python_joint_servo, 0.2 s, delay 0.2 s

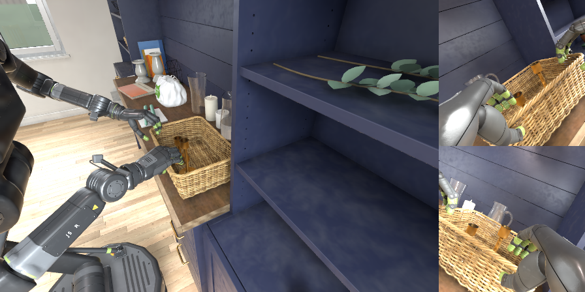R joints -12 18 -25 121 2 -27 22, 390 -54 134, 49 40 -77, 78 20 60, 40, tips 15 19 124, 21 74 126, 4 74 125, -12 74 122, -28 76 109. L joints 3 58 -41 122 -3 -18 61, 389 157 135, 37 -39 -84, -78 35 -52, 42, tips 15 -18 124, 21 -75 126, 4 -75 125, -12 -76 122, -28 -77 109. Torso joints 366. Camera 283 -618 584, 38 72 -57, 88 -48 -2
right.servo_j([-0.212, 0.322, -0.438, 2.118, 0.031, -0.474, 0.390])
right.gripper.move(0.040)
right.move_thumb(0.015, 0.019, 0.124)
right.move_index(0.021, 0.074, 0.126)
right.move_middle(0.004, 0.074, 0.125)
right.move_ring(-0.012, 0.074, 0.122)
right.move_little(-0.028, 0.076, 0.109)
left.servo_j([0.057, 1.016, -0.708, 2.126, -0.052, -0.316, 1.064])
left.gripper.move(0.042)
left.move_thumb(0.015, -0.018, 0.124)
left.move_index(0.021, -0.075, 0.126)
left.move_middle(0.004, -0.075, 0.125)
left.move_ring(-0.012, -0.076, 0.122)
left.move_little(-0.028, -0.077, 0.109)
torso.move(0.366)

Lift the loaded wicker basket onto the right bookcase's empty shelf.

right.servo_j([-0.217, 0.310, -0.444, 1.992, 0.023, -0.349, 0.383])
right.gripper.move(0.025)
right.move_thumb(0.015, 0.026, 0.124)
right.move_index(0.021, 0.064, 0.126)
right.move_middle(0.004, 0.066, 0.125)
right.move_ring(-0.012, 0.066, 0.122)
right.move_little(-0.028, 0.067, 0.109)
left.servo_j([0.019, 0.930, -0.702, 2.004, -0.107, -0.231, 1.035])
left.gripper.move(0.028)
left.move_thumb(0.015, -0.025, 0.124)
left.move_index(0.021, -0.065, 0.126)
left.move_middle(0.004, -0.069, 0.125)
left.move_ring(-0.012, -0.067, 0.122)
left.move_little(-0.028, -0.068, 0.109)
